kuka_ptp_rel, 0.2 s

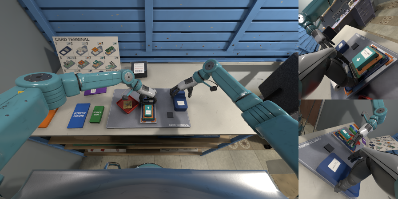R joints 53 28 -44 61 84 -80 -76, 523 -191 73, 0 1 -100, -1 100 1, 92, tips 15 -7 124, 21 100 126, 4 100 125. L joints 76 18 -99 70 109 -41 -53, 485 4 58, 1 -2 -100, -1 100 -2, 35, tips 15 -12 124, 16 -78 125, 6 -45 63. Torso joints 372. Base. Head 0 54. Camera 119 0 598, 58 0 -81, 0 -100 0

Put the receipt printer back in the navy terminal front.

R: PTP_REL {A1 0.16, A2 -0.13, A3 -0.02, A4 -0.31, A5 0.00, A6 -0.06, A7 -0.11}
L: PTP_REL {A1 -0.80, A2 -0.13, A3 0.30, A4 -0.87, A5 0.08, A6 0.00, A7 -0.99}
L: GRIP(20.1)
L: SET_thumb({thumb_x -0.2, thumb_y 3.4, thumb_z 1.0})
L: SET_index({index_x -0.8, index_y -4.3, index_z 1.5})
